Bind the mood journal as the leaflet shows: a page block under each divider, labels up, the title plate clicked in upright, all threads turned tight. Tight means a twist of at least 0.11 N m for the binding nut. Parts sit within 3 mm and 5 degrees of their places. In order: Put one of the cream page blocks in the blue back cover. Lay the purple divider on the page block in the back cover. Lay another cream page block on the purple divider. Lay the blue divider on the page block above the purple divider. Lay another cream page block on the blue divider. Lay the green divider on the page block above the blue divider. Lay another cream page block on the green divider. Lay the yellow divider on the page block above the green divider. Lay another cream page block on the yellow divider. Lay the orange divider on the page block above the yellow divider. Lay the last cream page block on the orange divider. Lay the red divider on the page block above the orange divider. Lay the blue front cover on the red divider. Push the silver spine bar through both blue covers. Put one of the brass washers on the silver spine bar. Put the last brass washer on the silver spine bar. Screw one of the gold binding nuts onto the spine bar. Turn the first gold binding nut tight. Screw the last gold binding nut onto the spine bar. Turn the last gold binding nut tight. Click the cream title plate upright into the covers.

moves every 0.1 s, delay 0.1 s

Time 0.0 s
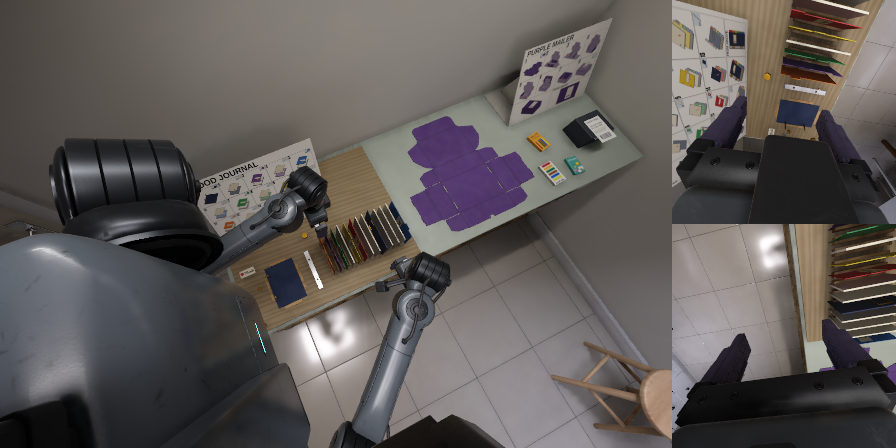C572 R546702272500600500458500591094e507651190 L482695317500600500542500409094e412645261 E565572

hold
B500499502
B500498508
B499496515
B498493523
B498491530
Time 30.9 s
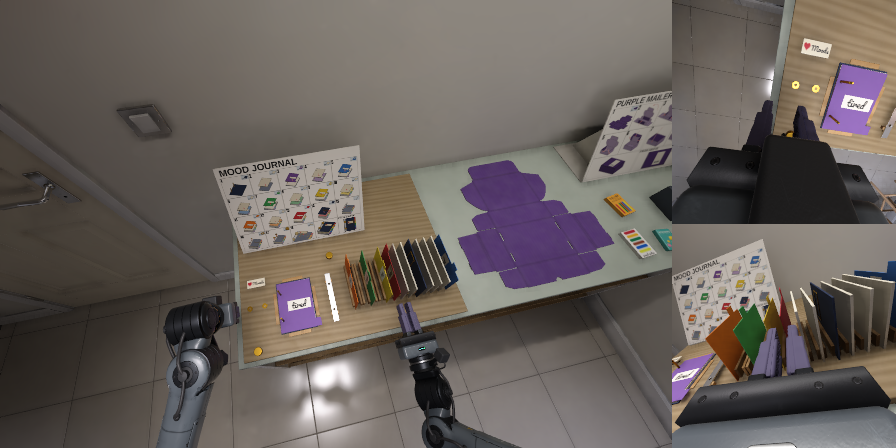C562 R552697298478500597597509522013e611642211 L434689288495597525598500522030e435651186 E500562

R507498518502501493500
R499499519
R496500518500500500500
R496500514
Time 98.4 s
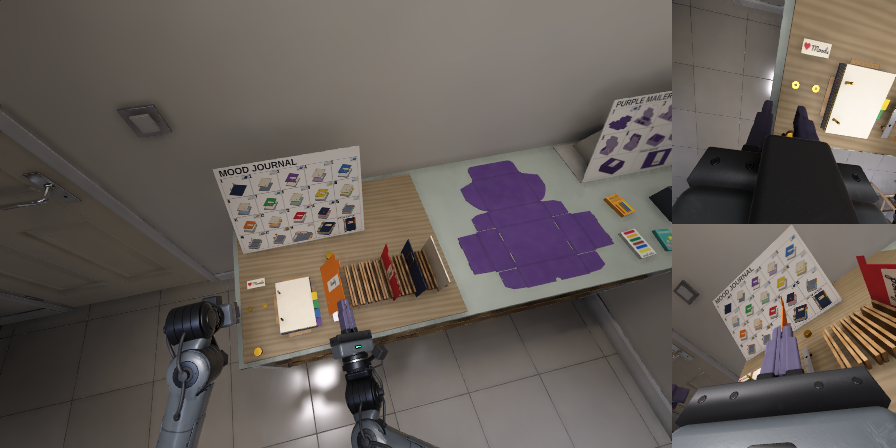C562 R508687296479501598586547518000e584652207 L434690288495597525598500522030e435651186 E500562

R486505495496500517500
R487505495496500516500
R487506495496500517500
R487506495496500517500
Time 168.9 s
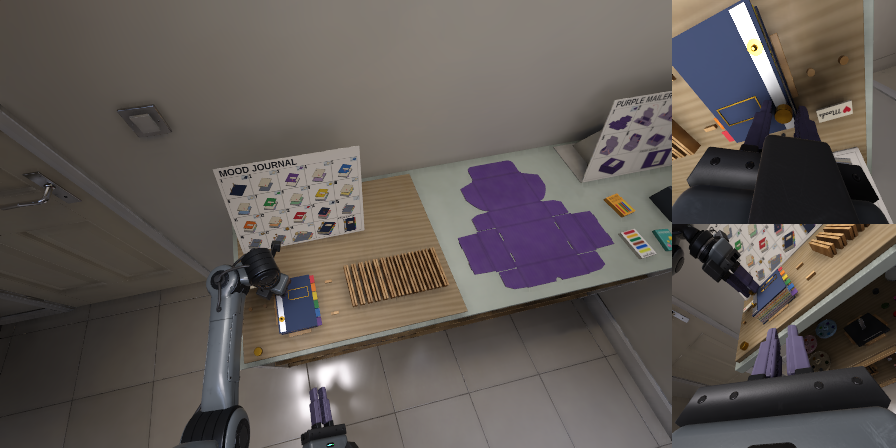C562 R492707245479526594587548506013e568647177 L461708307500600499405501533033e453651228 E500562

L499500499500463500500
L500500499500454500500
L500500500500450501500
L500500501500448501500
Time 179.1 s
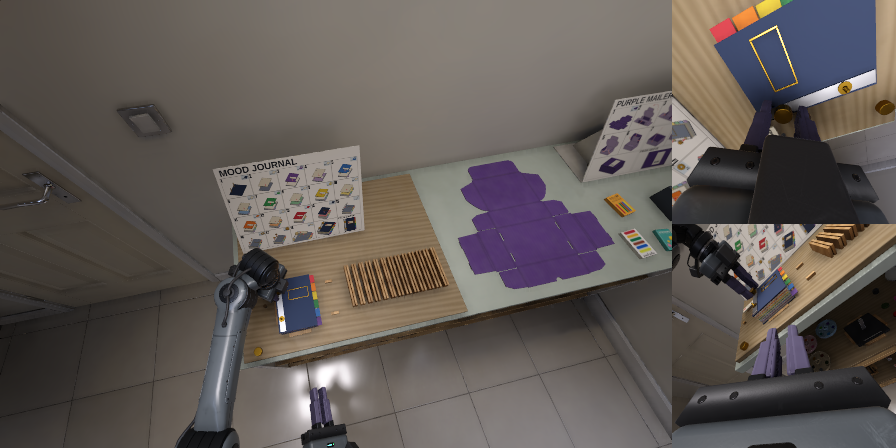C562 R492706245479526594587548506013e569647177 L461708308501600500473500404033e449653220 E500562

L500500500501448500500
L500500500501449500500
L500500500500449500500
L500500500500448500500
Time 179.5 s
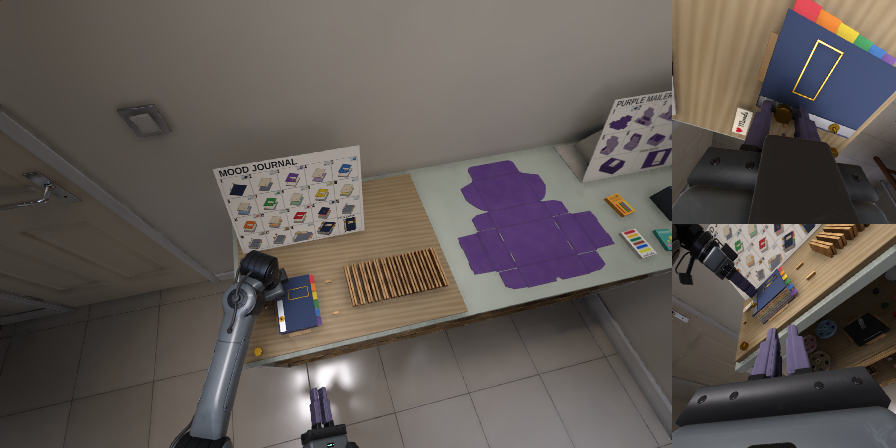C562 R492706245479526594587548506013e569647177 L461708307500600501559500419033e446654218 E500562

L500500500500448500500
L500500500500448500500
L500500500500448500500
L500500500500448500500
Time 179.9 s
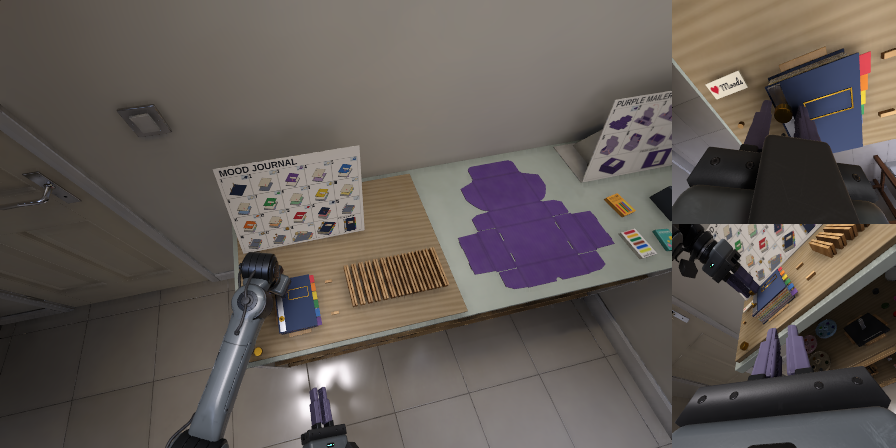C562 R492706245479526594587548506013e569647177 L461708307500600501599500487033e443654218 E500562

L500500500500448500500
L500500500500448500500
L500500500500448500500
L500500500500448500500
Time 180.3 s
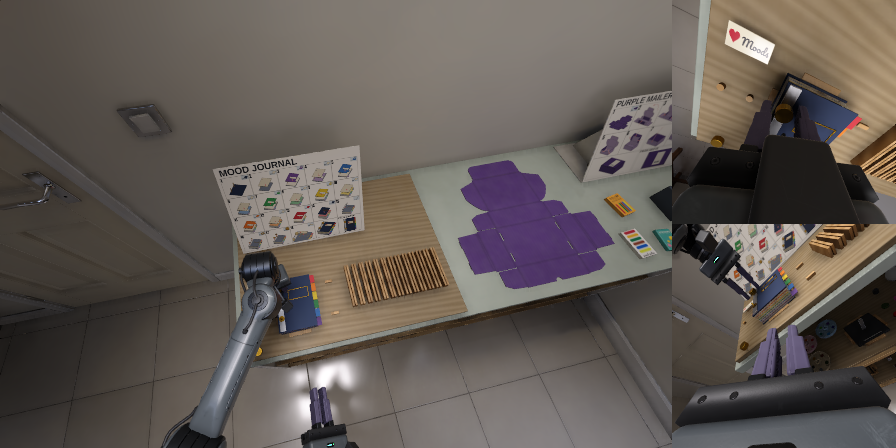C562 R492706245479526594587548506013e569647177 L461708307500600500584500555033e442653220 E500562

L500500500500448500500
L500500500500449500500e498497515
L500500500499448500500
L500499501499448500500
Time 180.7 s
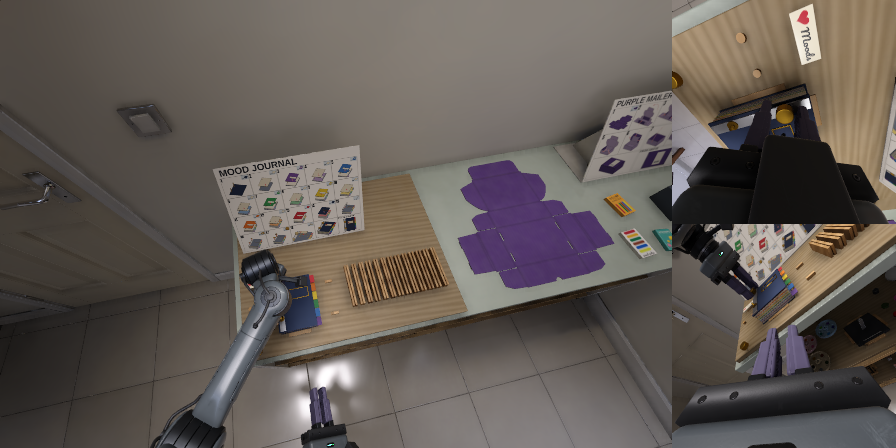C562 R492706245479526594587548506013e569647177 L461708307500600500519500598033e441653225 E500562

L500500500500448500500
L500500499500448500500e500499505
L500500500500448500500e500500500
L500500500500448500500e500500499
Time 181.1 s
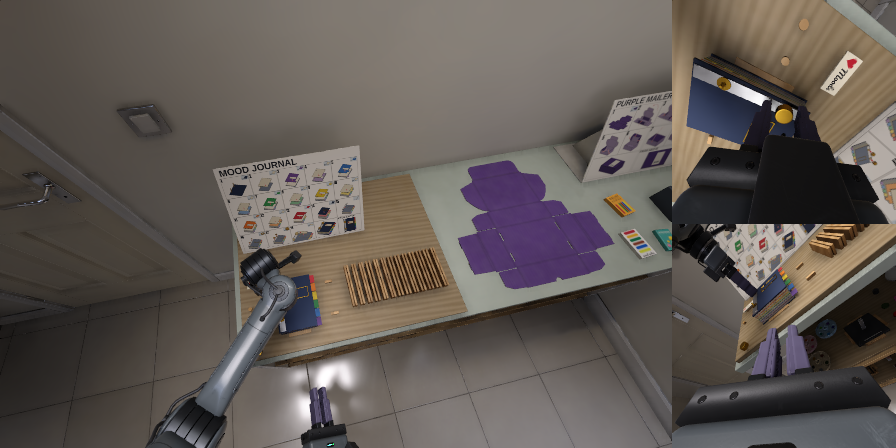C562 R492706245479526594587548506013e569647177 L461708307500600500442500582033e441652230 E500562

L500500500500448500500e500500500
L500500500499452500500e500500500
L500500500500458500500
L500500500500470500500e500500500
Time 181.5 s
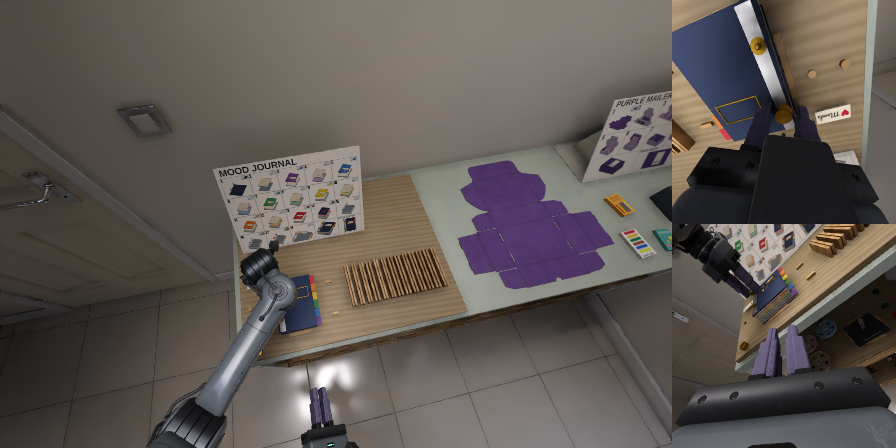C562 R492706245479526594587548506013e569647177 L460708307500600499402501519033e441652230 E500562

L500500500500487500500
hold
L500500500
hold
L500500500500500500493
hold
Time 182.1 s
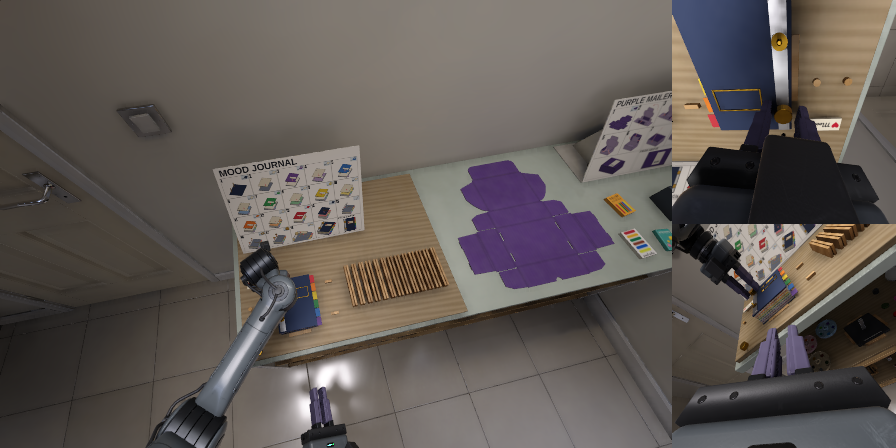C562 R492706245479526594587548506013e569647177 L461708307500600500400500500033e441652229 E500562

hold
hold
L500500500500500500493
hold
L500500500500500500493
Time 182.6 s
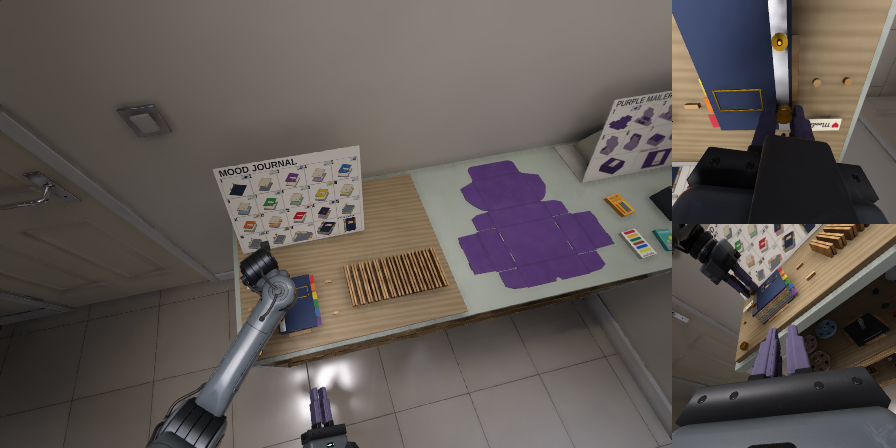C562 R492706245479526594587548506013e569647177 L460708307500600500400500500022e441652229 E500562

hold
L500500500500509500493
L500500500500524500500
L500500500500537500500
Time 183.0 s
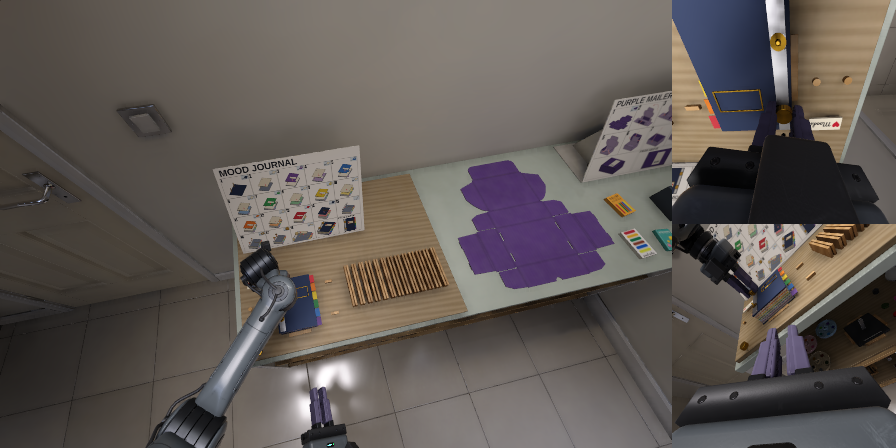C562 R492706245479526594587548506013e569647177 L460708307500600500400500506022e441652229 E500562

L500500500500546500500
L500500500500551500500
L500500500500552500500
L501500500500552500500
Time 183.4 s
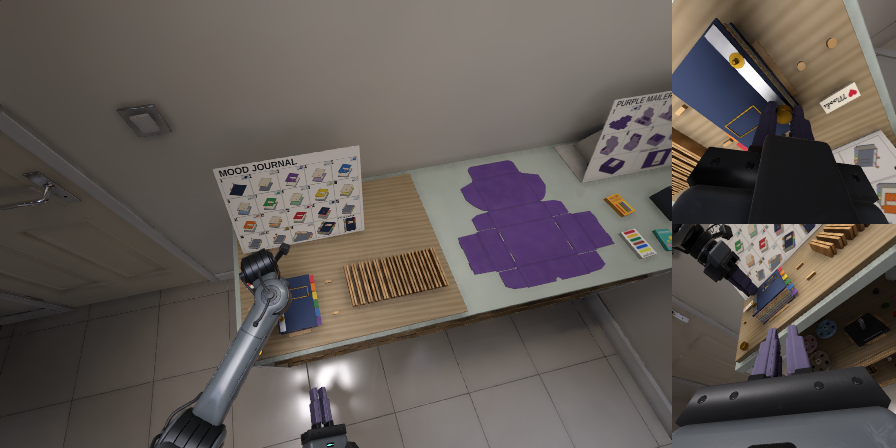C562 R492706245479526594587548506013e569647177 L460708307500600500425500566022e441653225 E500562

L501500500500552500500
L500500499500552500500
L500500499500552500500
L500500499500552500500
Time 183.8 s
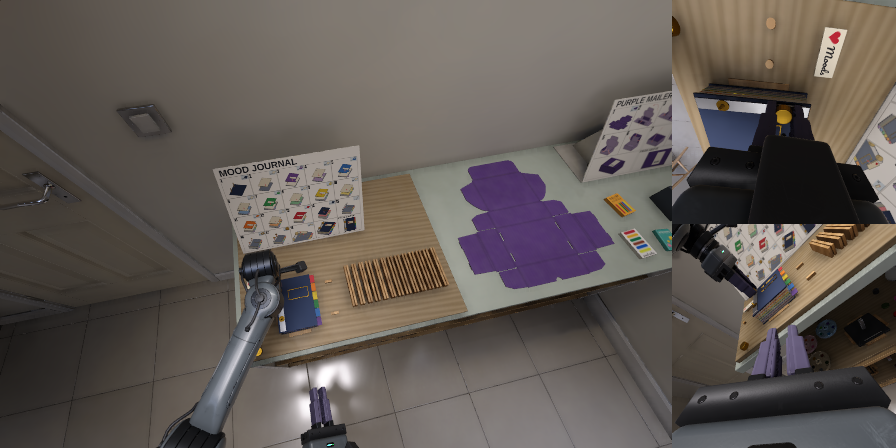C562 R492706245479526594587548506013e569647177 L460708308499600500496500600022e442653221 E500562

L500500500500552500500
L500500500500551500500
L500500499500552500500
L500500499500552500500
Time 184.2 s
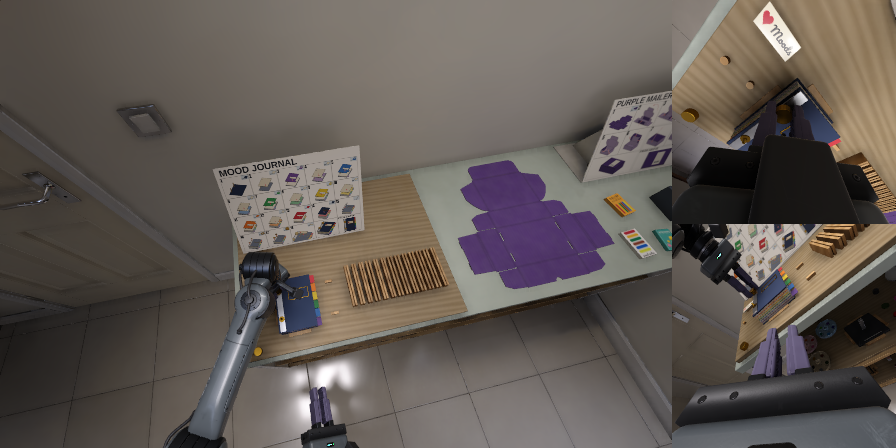C562 R492706245479526594587548506013e569647177 L460708308499600500569500572022e443654219 E500562

L500500499499552500500
L500500499499552500500
L500500499500552500500
L500500499500552500500
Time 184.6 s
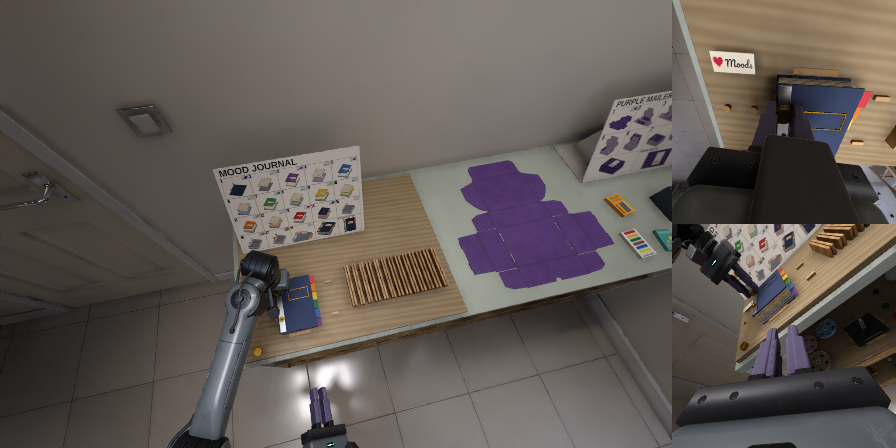C562 R492706245479526594587548506013e569647177 L461708308500600500600500500022e445654218 E500562

L500500499500552500500
L500500499500552500500
L500500499499552500500
L500500500499552501500
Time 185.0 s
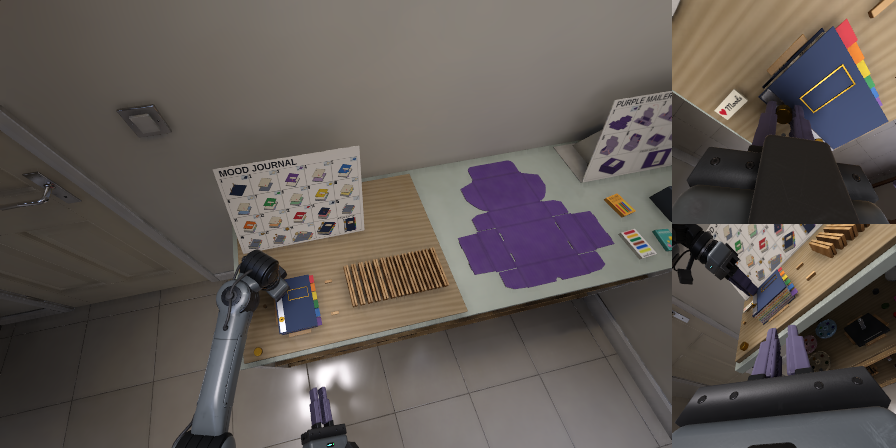C562 R492706245479526594587548506013e569647177 L461708307500600501569500428022e448653219 E500562

L499500500500552500500
L499500500500552500500
L499500500500551500500
L499500500500552500500
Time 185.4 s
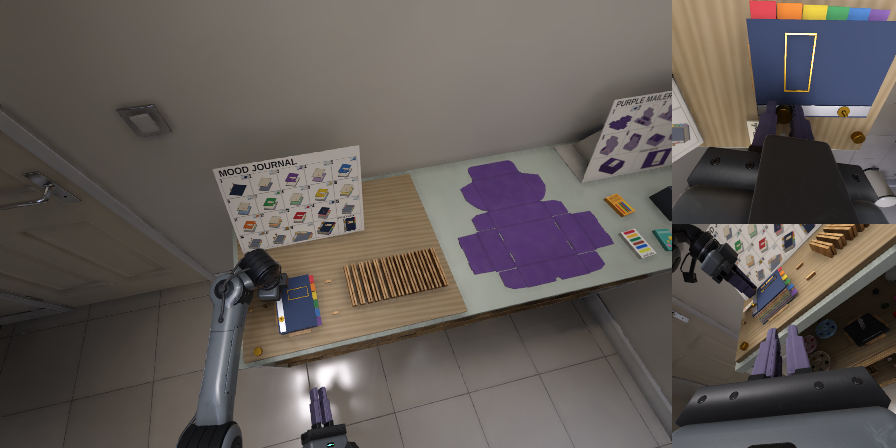C562 R492706245479526594587548506013e569647177 L461708307501600500495500400022e450653223 E500562

L499500500500552500500
L499500500500552500500e502498508
L500500500500553500500e500499503
L500500500500553500500e500500502
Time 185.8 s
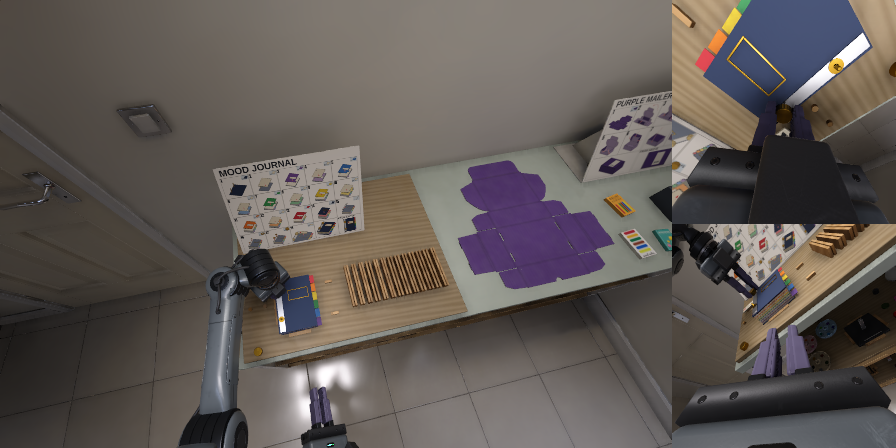C562 R492706245479526594587548506013e568647177 L460708307501600500419500441023e452651227 E500562

L500500500500553500500e500500501
L500500499500549500500e500500500
L500500499500543500500e500500500
L500500500500530500500
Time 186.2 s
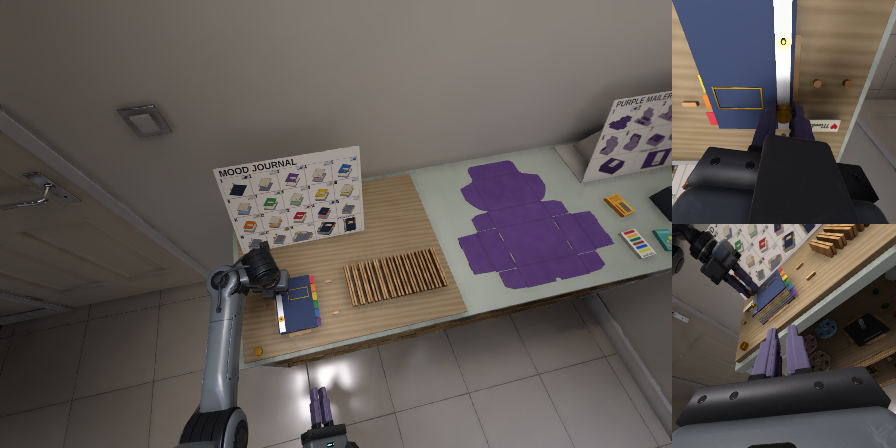C562 R492706245479526594587548506013e568647177 L460708307500600499401500513023e452652228 E500562

L500500500500514500500
hold
hold
L500500500500500500516
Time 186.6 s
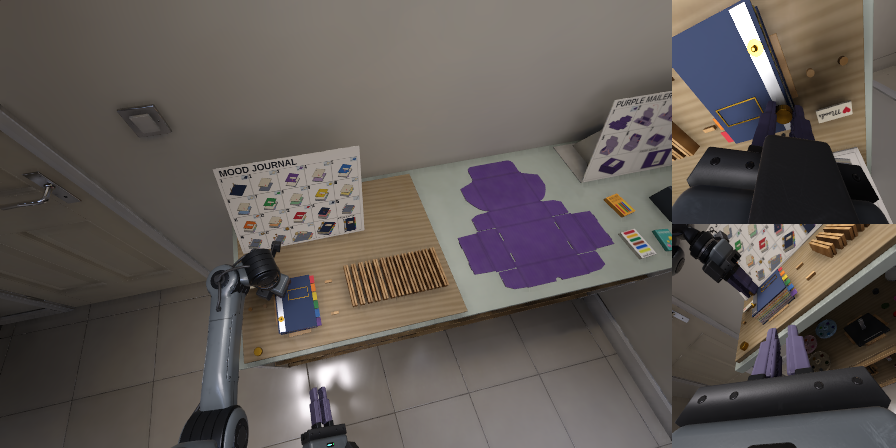C562 R492706245479526594587548506013e569647177 L460708307500600499405500533022e452651228 E500562

hold
hold
hold
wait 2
L500500500500498500500
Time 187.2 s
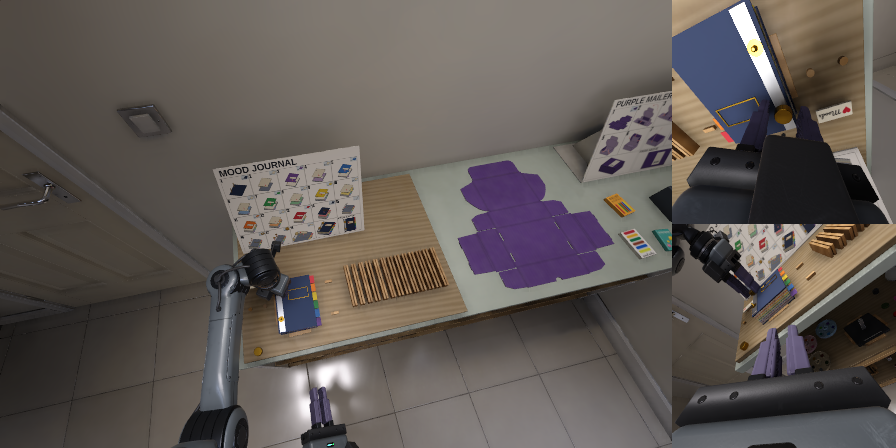C562 R492706245479526594587548506013e569647177 L460708307500600499405500533038e452651228 E500562

L500497500500492500500
L500494500500483500500
L501490500500470500500
L500487498500460500500
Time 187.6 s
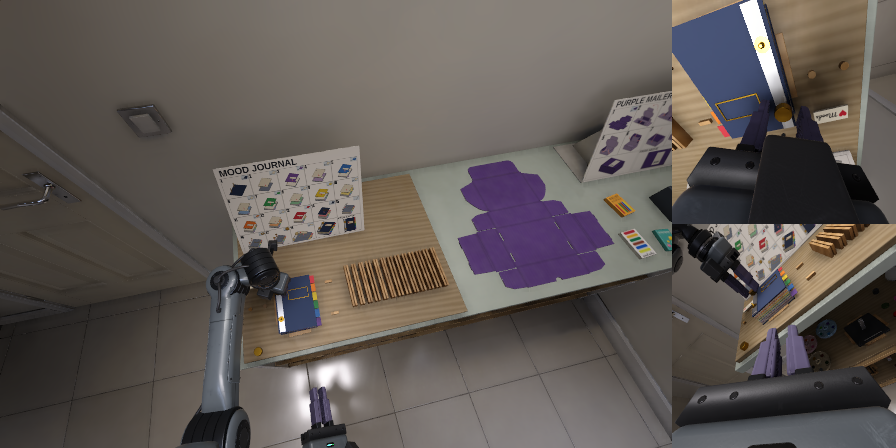C562 R492706245479526594587548506013e569647177 L461707307500600499402500519038e453651227 E500562

L498490493500453500500
L496495487500450500500
L495499484500450500500
L495500483500449500500
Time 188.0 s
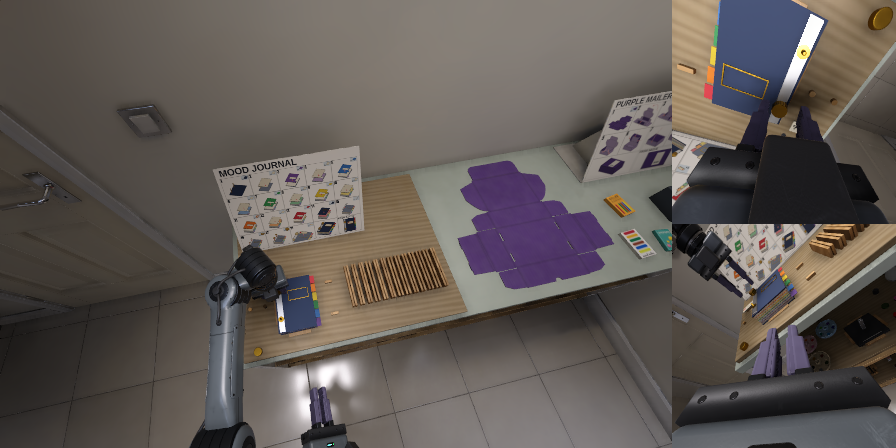C562 R492706245479526594587548506013e568647177 L460703304501600499412500452038e456652220 E500562

L495500484500449501500
L495500484500450501500
L495500483500450500500
L495500483500449500500
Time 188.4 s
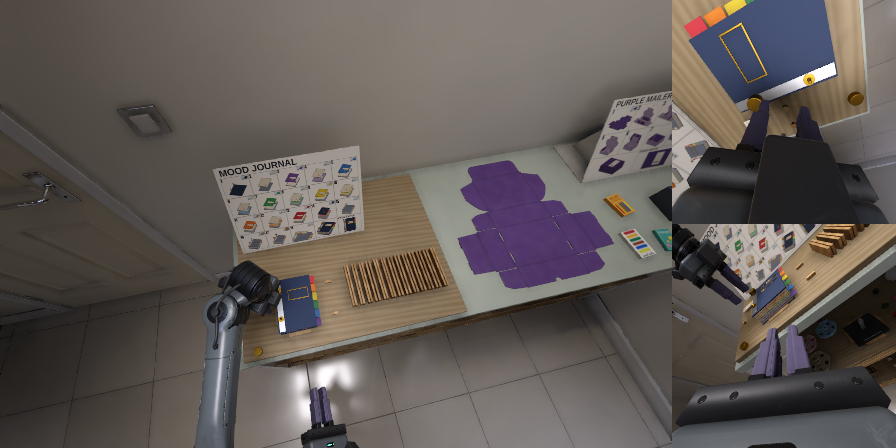C562 R492706245479526594587548506013e569647177 L457703296500600500481500402038e451654207 E500562

L495500483500449500500
L495500484500450500500
L495501483500449500500
L495501483500449500500
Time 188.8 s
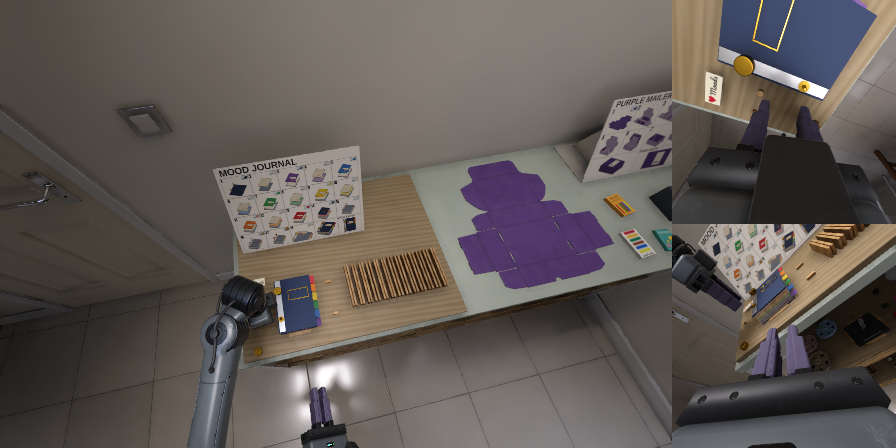C562 R492706245479526594587548506013e569647177 L455702289500600500548500412038e447654200 E500562

L495500483500450500500
L495500483500449500500
L496500484500449500500
L496500484500450500500e481497488
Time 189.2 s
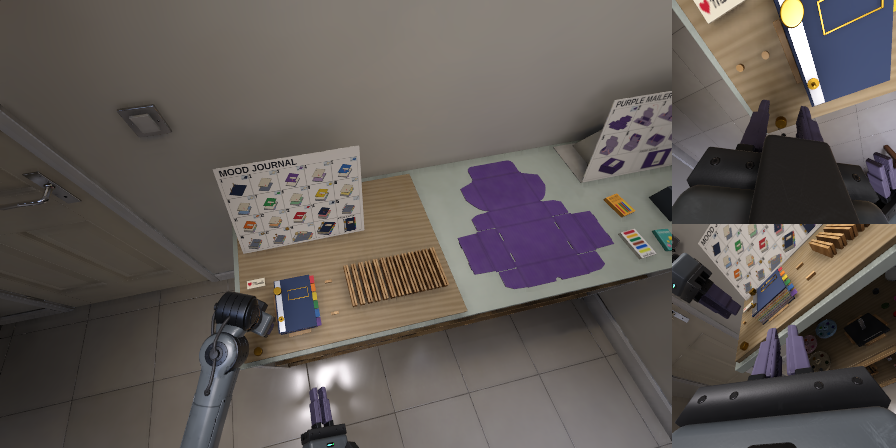C562 R492706245479526594587548506013e569647177 L453703282500600501596500472038e441652192 E500562

L495500483500450500500
L494500483499449500500
L495500483499449500500
L496501484500450500500
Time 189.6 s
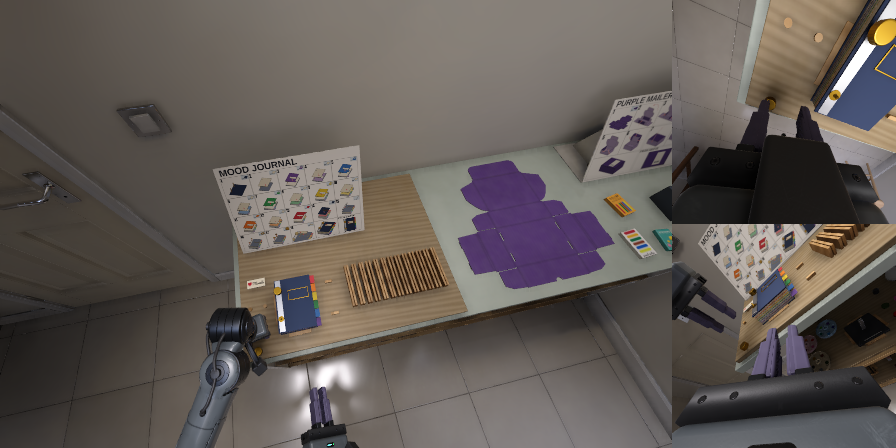C562 R492706245479526594587548506013e569647177 L451702273500600500582500557038e431650185 E500562

L496504485500451500500
L496509487500452500500
L498517493500456500500
L500524498500461500500
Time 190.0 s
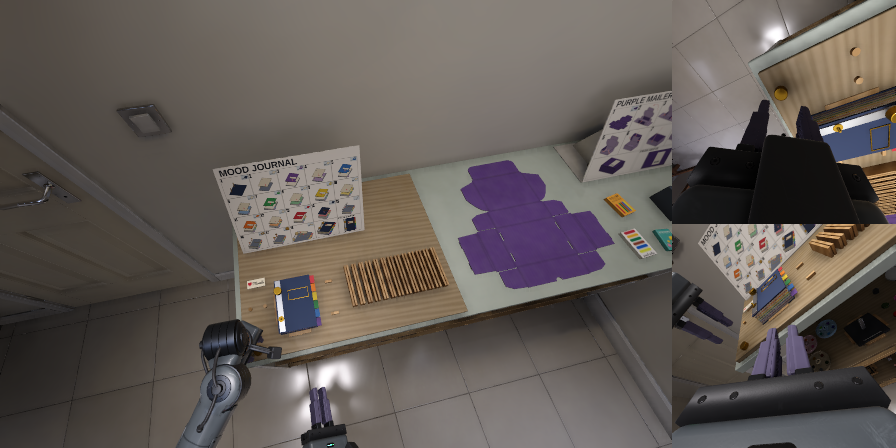C562 R492706245479526594587548506013e569647177 L449704268500600500530500596038e428649182 E500562

L501522500500469500500
L500516500500479500500
L499508500500490501500
hold
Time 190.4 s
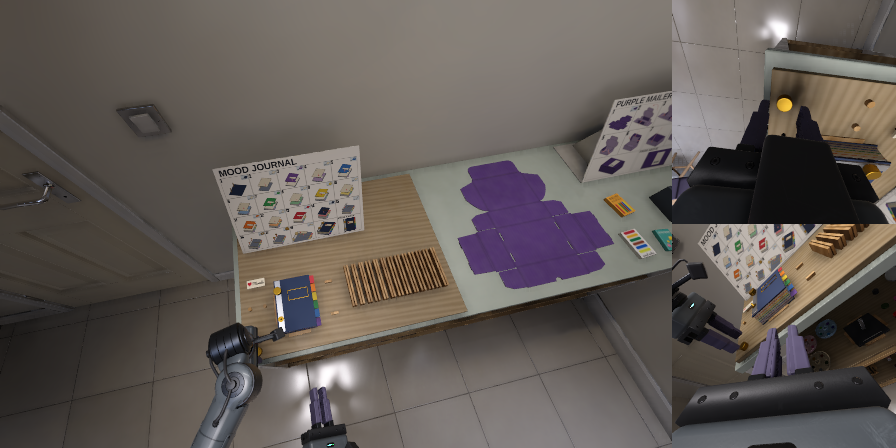C562 R492706245479526594587548506013e569647177 L449713267500600500482500598038e435650183 E500562

L499500500500500500500
hold
hold
L500505500
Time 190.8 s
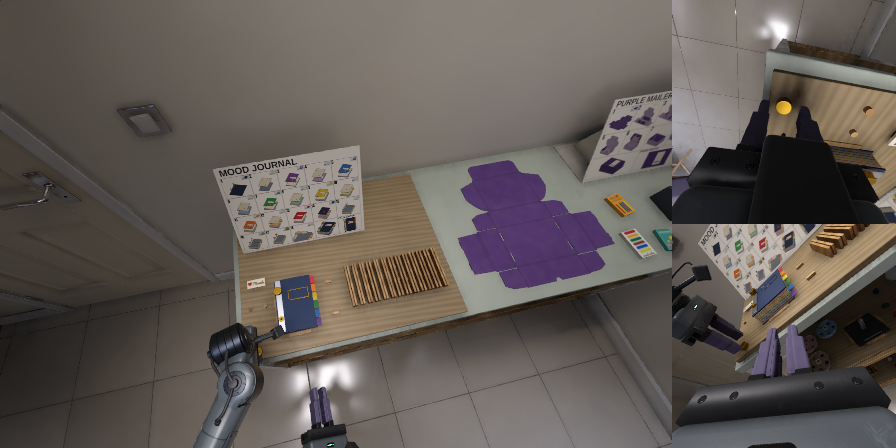C562 R492706245479526594587548506013e569647177 L449714267500600500479500598038e435650183 E500562

L500509500
L500511500
L500510500
L500506500
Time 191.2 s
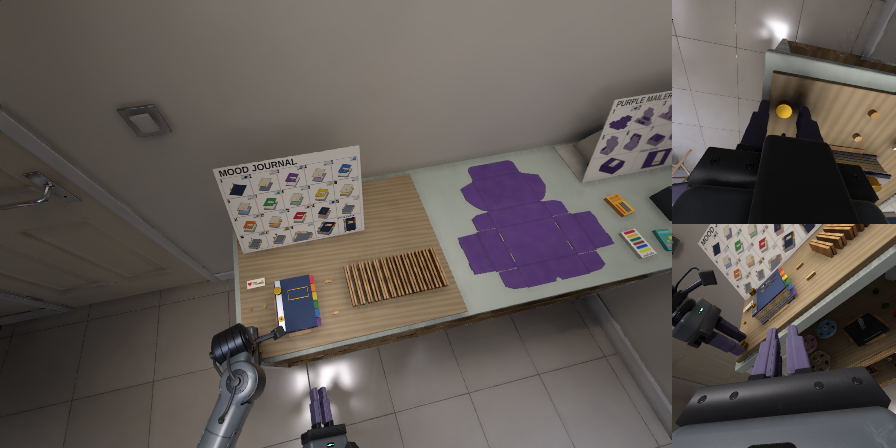C562 R492706245479526594587548506013e569647177 L449718267500600499479501598038e440650183 E500562

L500502500
hold
hold
L500500500500500500495
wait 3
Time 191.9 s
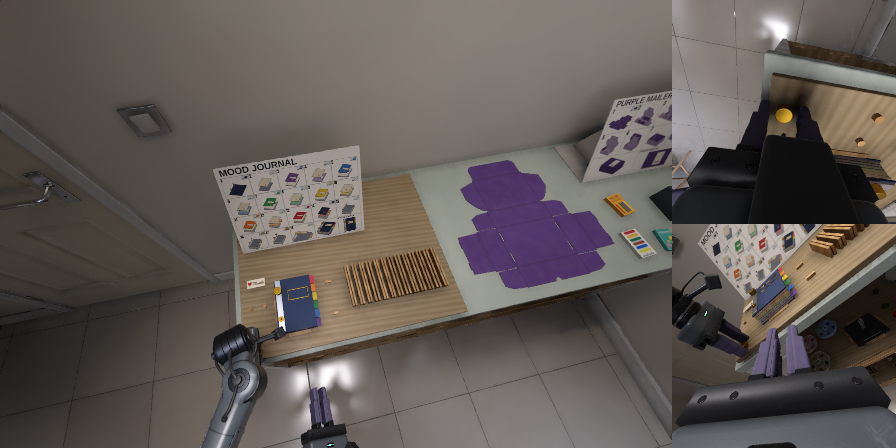C562 R492706245479526594587548506013e569647177 L449719267500600500479500598038e441650182 E500562

hold
L500500500500500500495
hold
L500500500500500500495
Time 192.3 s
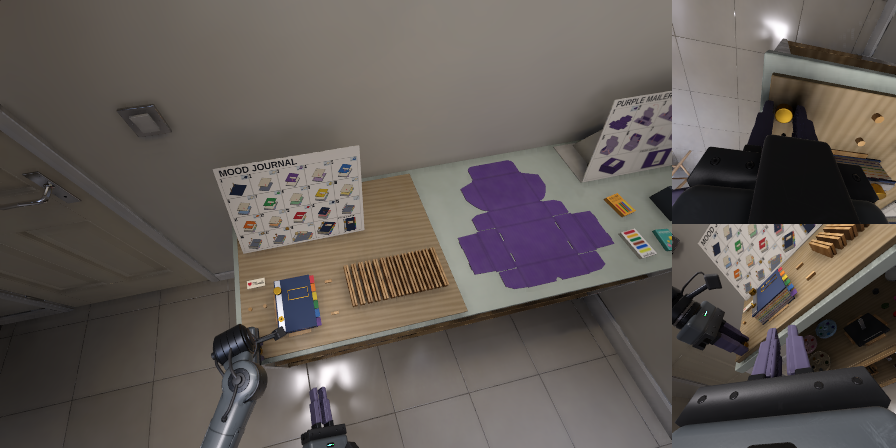C562 R492706245479526594587548506013e569647177 L449719267500600500479500598028e441650182 E500562

hold
L500500500500500500495
hold
L500500500500500500495
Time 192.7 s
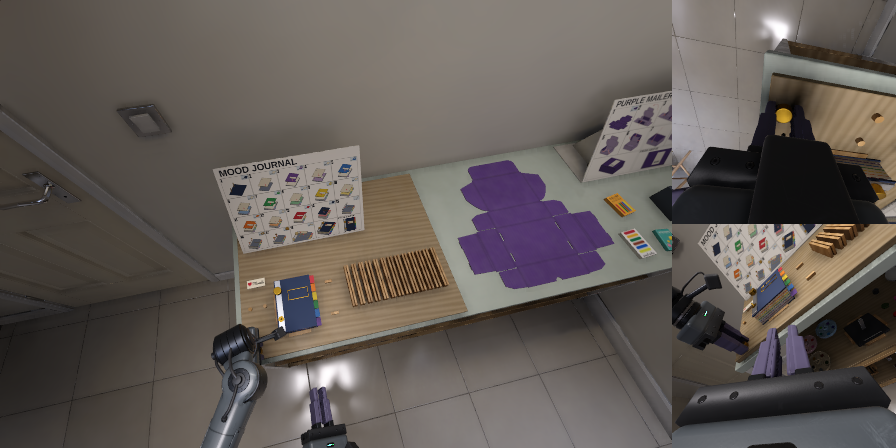C562 R492706245479526594587548506013e569647177 L449719267500600500479500598023e441650182 E500562

L500498500
L500492500500500500504
L500484500
L499471501
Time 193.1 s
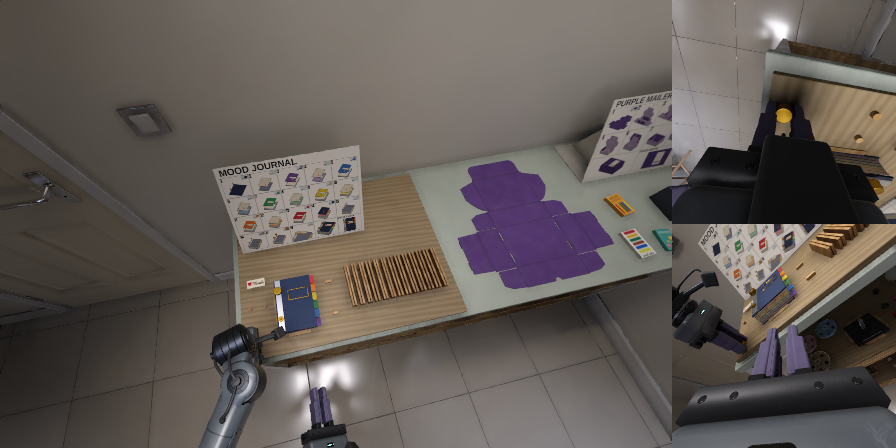C562 R492706245479526594587548506013e569647177 L449717267500600500479500598022e439650182 E500562

L501463502500498500500
L505467507500489500500
L510478514499479500500
L514489518499473499500
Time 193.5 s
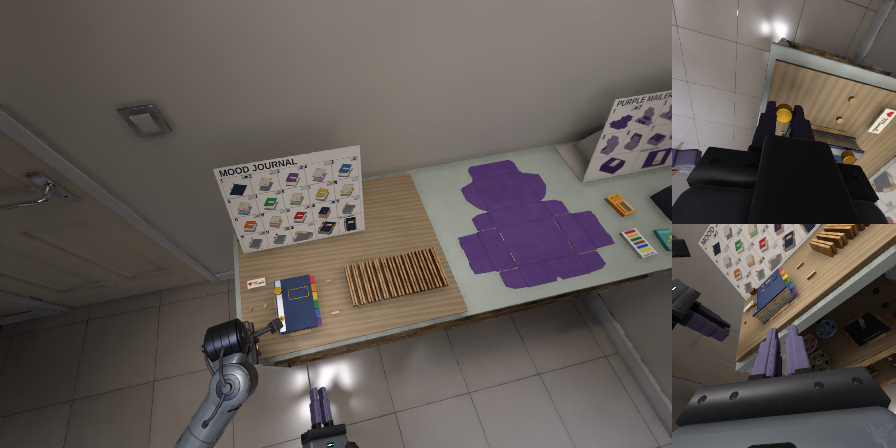C562 R492706245479526594587548506013e569647177 L451702270499600500463500593022e420649191 E500562

L515497519500471499500
L516501518500471500500
L515501519500471500500
L514500520500471500500
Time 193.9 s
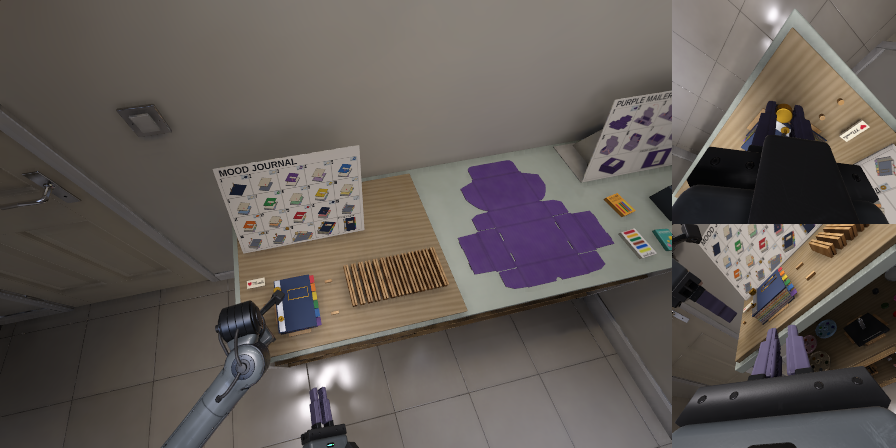C562 R492706245479526594587548506013e569647177 L457701277500600499430500572022e421651201 E500562

L515500519500471500500
L514501518501472500500
L512502516501475500500
L508506510500483500500
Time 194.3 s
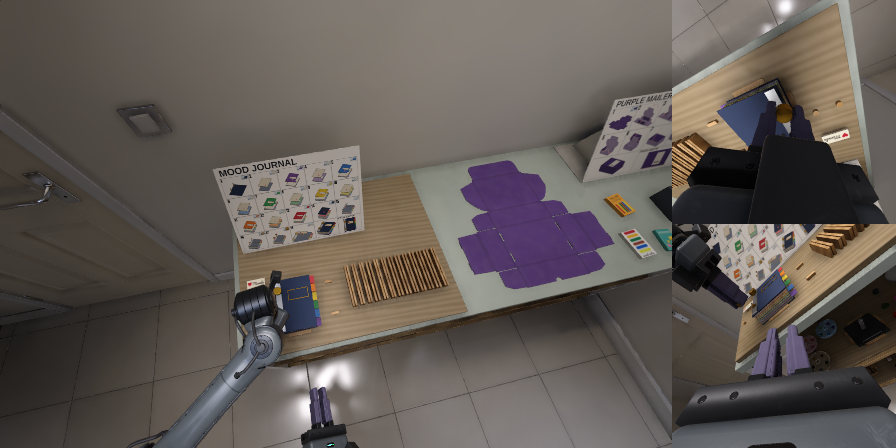C562 R492706245479526594587548506013e569647177 L463702286500600500406500535022e424652212 E500562

L504509505500492500500
L501507501500497500500
L500503500
hold
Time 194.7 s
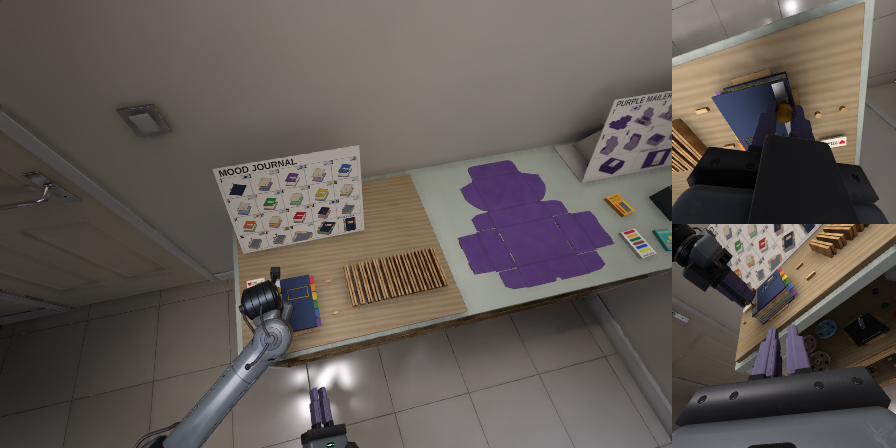C562 R492706245479526594587548506013e569647177 L465705288500600500403500523022e428653215 E500562

hold
L500502500
L500504501
L500505501
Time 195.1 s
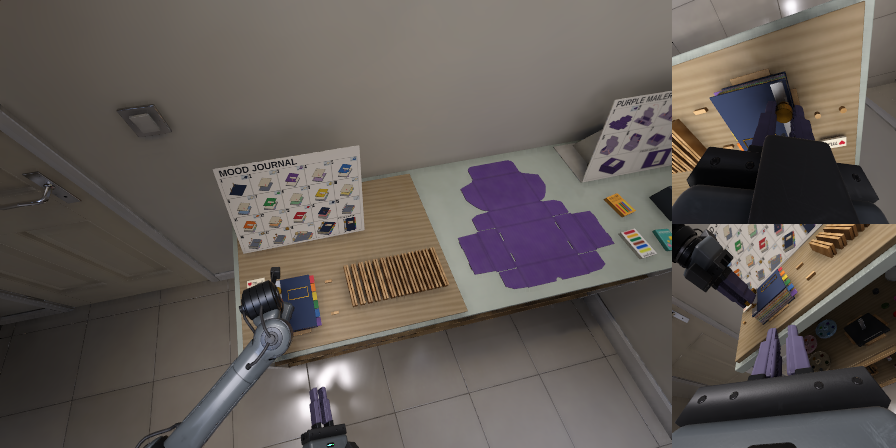C562 R492706245479526594587548506013e569647177 L465706288500600499403500524022e429653215 E500562

L500505501
L499503500
hold
hold
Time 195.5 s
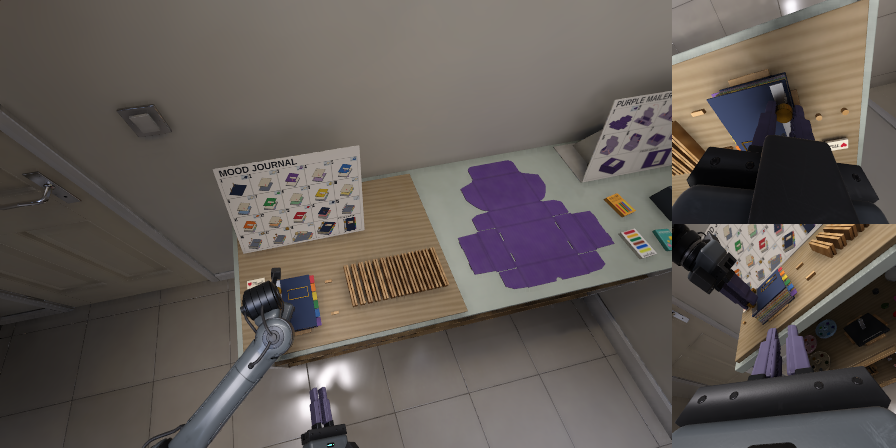C562 R492706245479526594587548506013e569647177 L465707288500600500403500524022e431653214 E500562

L500501500500516500500
L500501500500532500500
L500501500500543500500
L500501500500550500500
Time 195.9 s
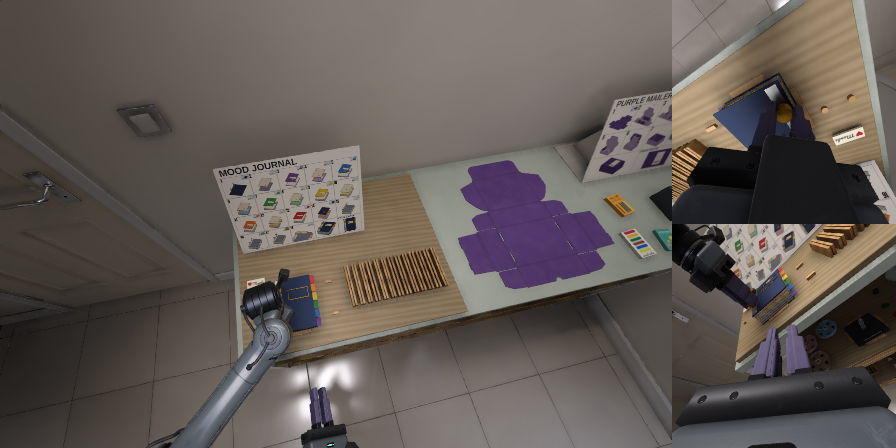C562 R492706245479526594587548506013e569647177 L465707288500600499415500553022e432653212 E500562

L499501500500552500500
L499501500500553500500
L499501500500553500500
L499501500500553500500
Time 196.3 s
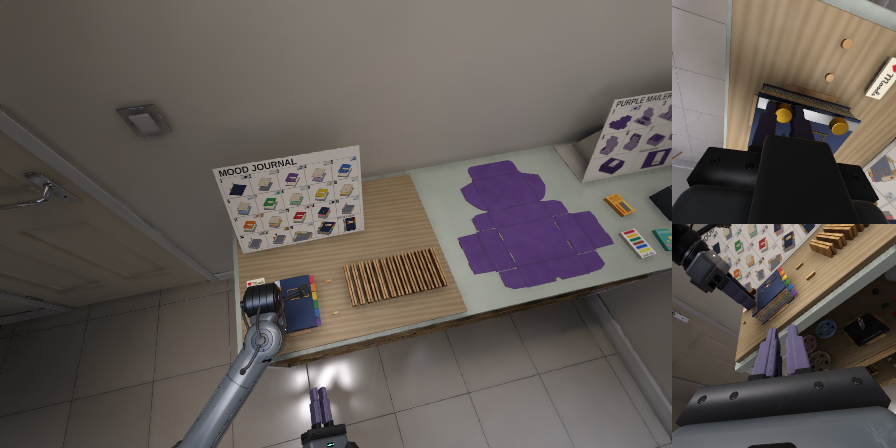C562 R492706245479526594587548506013e569647177 L465707288500600500479500598022e434654207 E500562

L499501500500553500500
L499501501500553500500
L499501501500553500500
L499501501500553500500
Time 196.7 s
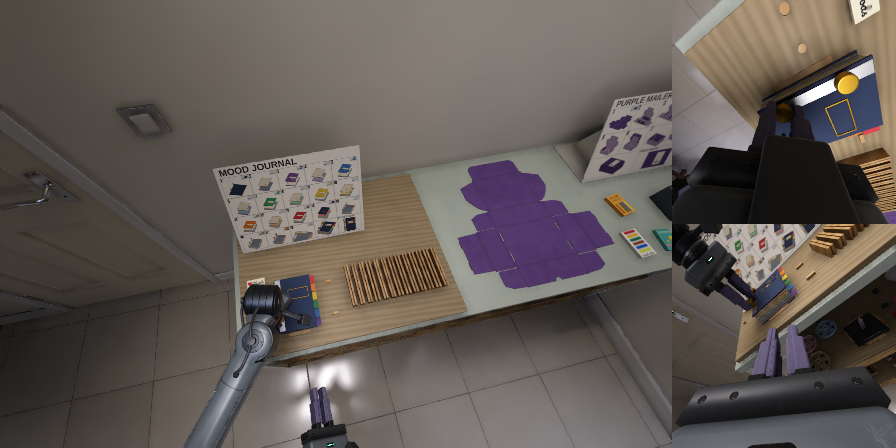C562 R492706245479526594587548506013e569647177 L465707288500600500556500583022e437654203 E500562

L499501501500553500500
L499501501500553500500
L500501501500553500500
L500501501500553500500
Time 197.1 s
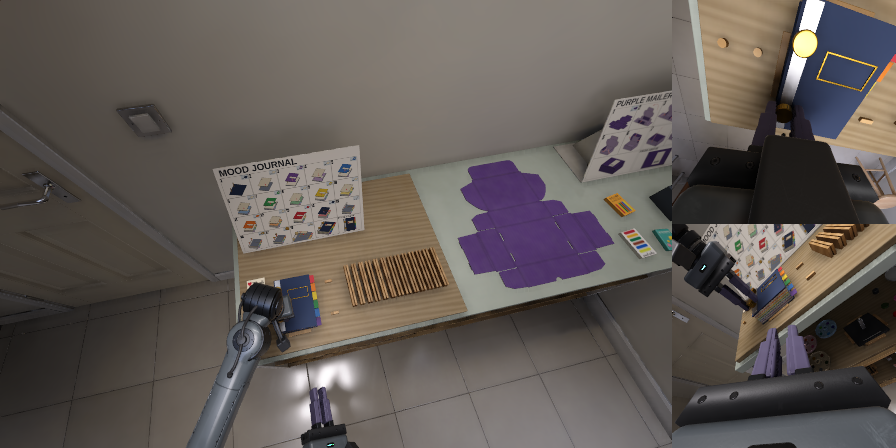C562 R492706245479526594587548506013e569647177 L465707288500600500598500517022e440654201 E500562

L500501501501553500500
L500501501501553500500
L500501501500553500500
L500501501500553500500
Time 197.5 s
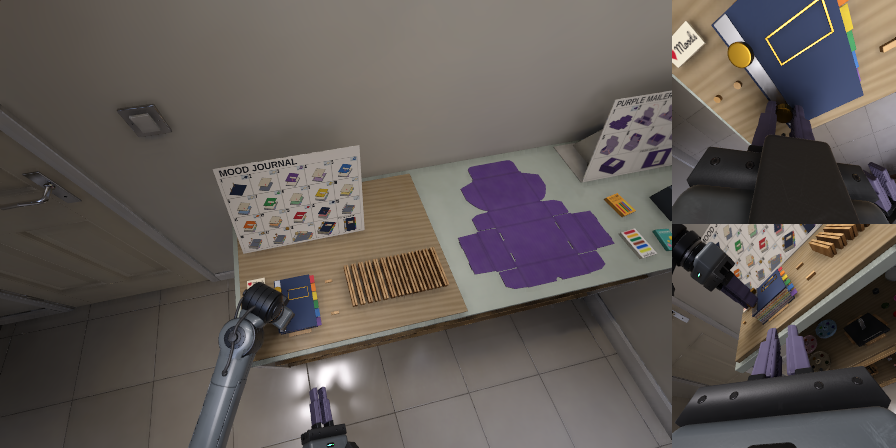C562 R492706245479526594587548506013e569647177 L465707288500600501581500441022e444654200 E500562

L500501501500553500500
L500501501500553500500
L500501501500553500500
L501501501500553500500
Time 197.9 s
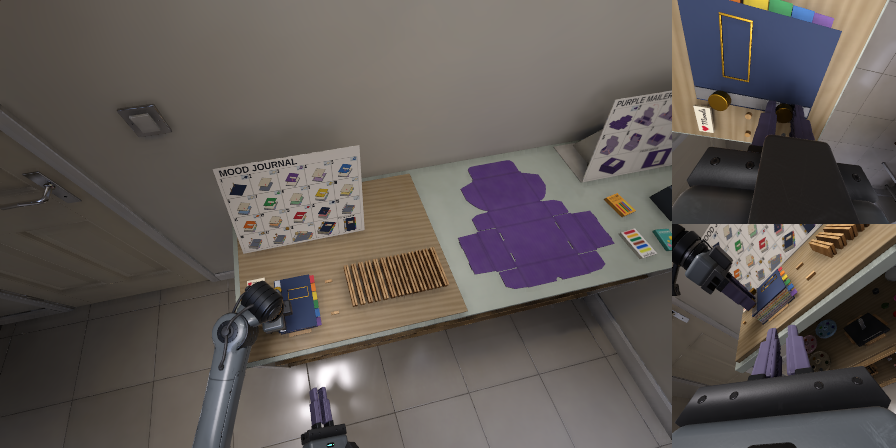C562 R492706245479526594587548506013e569647177 L465707288500600500513500401022e449654202 E500562

L501501500500553500500
L501501500500553500500
L500501500500553500500
L500501500500553500500
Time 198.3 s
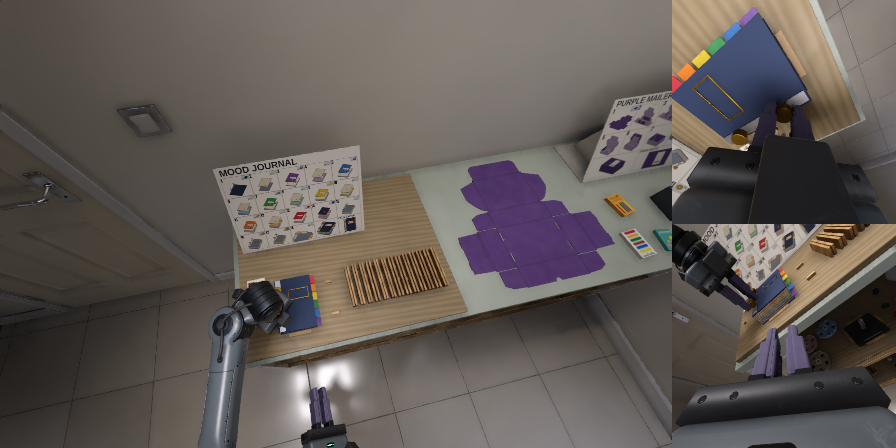C562 R492706245479526594587548506013e569647177 L465707288500600500438500422022e454653205 E500562

L500501500500553500500e509498507
L500501500500553500500e503499503
L500501500500552500500e500500501
L500501500500551500500e500500501
